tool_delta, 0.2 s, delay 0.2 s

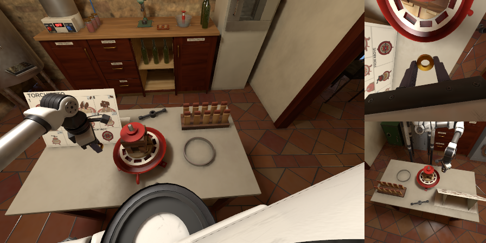R -345 504 284, 0 100 -1, 56 -1 -83, 36. Base. Camera 694, 0 77 63, 100 0 0

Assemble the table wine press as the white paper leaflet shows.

R593521421501501500464
